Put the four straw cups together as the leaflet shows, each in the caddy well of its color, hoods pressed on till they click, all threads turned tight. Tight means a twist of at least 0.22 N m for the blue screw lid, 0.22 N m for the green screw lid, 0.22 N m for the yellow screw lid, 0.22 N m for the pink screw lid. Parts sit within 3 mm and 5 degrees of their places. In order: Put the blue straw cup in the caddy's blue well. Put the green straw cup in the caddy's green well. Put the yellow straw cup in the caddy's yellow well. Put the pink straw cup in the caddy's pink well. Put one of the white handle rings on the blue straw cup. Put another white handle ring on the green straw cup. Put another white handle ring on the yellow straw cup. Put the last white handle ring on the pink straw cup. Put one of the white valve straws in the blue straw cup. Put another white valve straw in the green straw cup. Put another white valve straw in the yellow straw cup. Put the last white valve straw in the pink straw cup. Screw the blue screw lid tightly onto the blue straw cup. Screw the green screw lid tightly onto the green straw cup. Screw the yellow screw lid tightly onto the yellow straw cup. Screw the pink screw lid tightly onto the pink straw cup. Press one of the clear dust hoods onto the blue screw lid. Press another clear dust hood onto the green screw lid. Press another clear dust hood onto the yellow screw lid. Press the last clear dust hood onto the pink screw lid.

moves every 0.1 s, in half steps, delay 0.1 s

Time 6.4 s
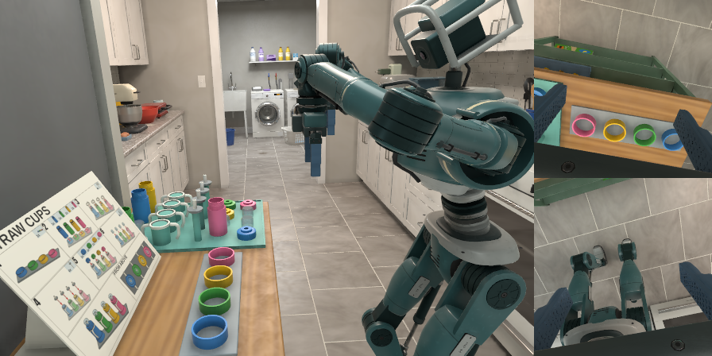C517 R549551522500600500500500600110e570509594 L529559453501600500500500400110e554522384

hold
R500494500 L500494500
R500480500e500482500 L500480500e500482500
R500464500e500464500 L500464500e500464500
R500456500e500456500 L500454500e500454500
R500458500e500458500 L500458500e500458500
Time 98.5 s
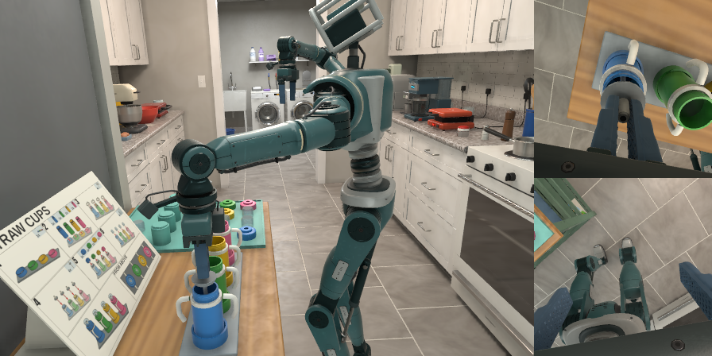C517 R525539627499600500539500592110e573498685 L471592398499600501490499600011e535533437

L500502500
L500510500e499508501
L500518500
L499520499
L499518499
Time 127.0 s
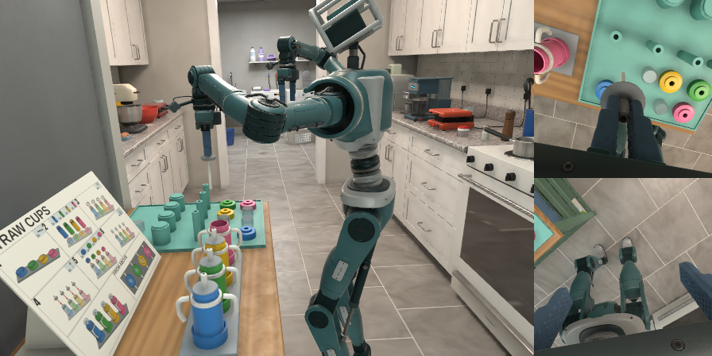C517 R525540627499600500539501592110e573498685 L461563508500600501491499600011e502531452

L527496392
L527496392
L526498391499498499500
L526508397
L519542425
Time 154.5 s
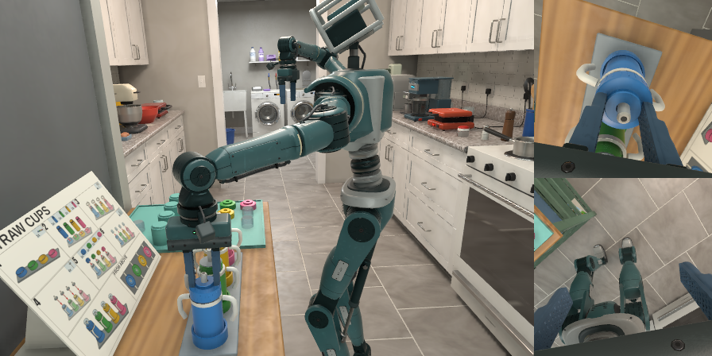C517 R526540628499600500539501592110e573498685 L471598399499600500400499502034e534534437

L500518500500608500500e501502499
L500518500501608499500e497502500
L500518500501608499500e501504501
L499518501501608499500e501504501
L500518500501608499500e501502501
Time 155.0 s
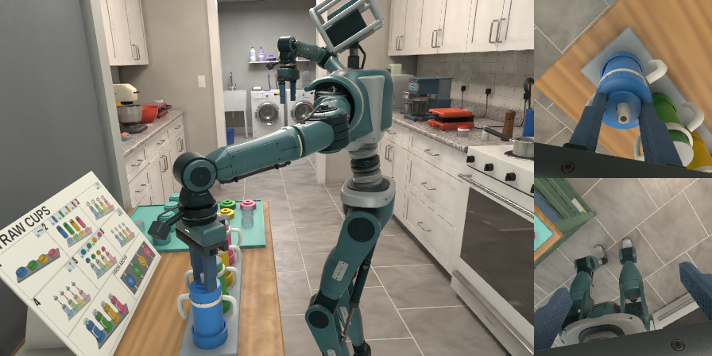C517 R526540628499600500539501592110e573498685 L471598399499600500446499584034e534535437

L500518500501608499500e500502500
L500518500501608499500e500502500
L500518500501608499500e500504500
L500520500501608499500e501504501
L500520500501608499500e500504500
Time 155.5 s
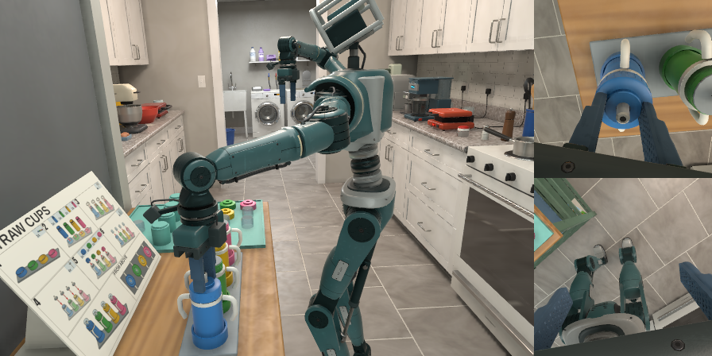C517 R526540628499600500539501592110e573498685 L471598398499600500539500592034e534535437

L500522500501608499500e500502500
L500522500501608499500e500502500
L499524501501610499500e501504501
L499524499501608499500e497504500
L499526499501608499500e497504500
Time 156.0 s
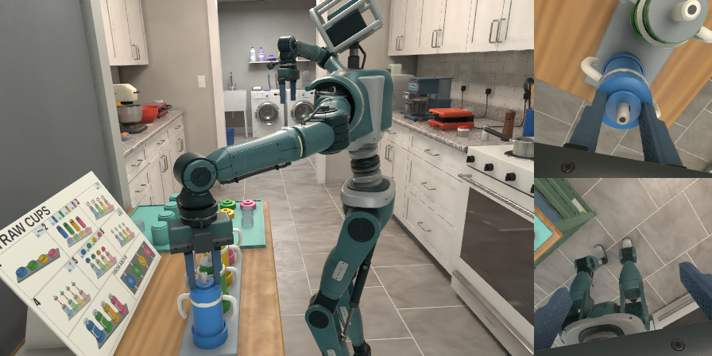C517 R526539628499600500539501592110e573498685 L471598398499600499596501529034e534535437

L499526501501604499500e500504500
L499526501501580499500
L499526501501552499500
L499526501501530499500
hold
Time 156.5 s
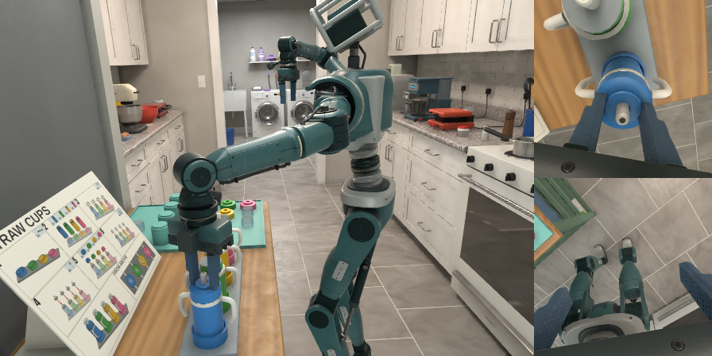C517 R526540628499600500539501592110e573498685 L470598398499600499589501454034e534535437

hold
L501514501501504499500
L501502501501498499500
L500500500501488499500
L500500503500478500500
